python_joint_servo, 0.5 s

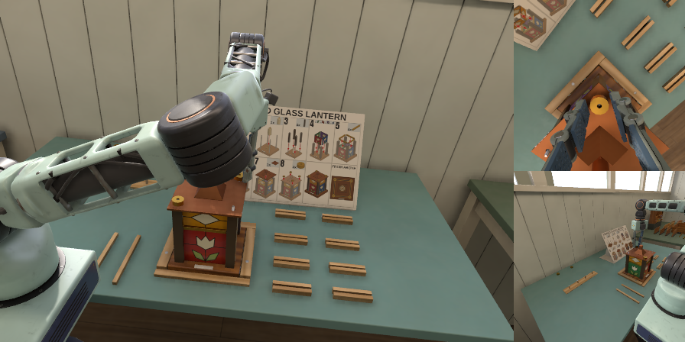R joints 99 66 98 100 -65 93 -146, 361 -343 215, 0 -1 -100, -51 -86 1, 33. Torso joints 357. Base. Camera -375 -400 657, 86 2 -51, 7 -99 8
arm.servo_j([1.732, 1.148, 1.704, 1.744, -1.139, 1.619, -2.553])
arm.gripper.move(0.033)
torso.move(0.357)
base.move(0.000, 0.000, 0.000)

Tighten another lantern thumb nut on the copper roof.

arm.servo_j([1.733, 1.147, 1.703, 1.745, -1.138, 1.618, -2.547])
arm.gripper.move(0.000)
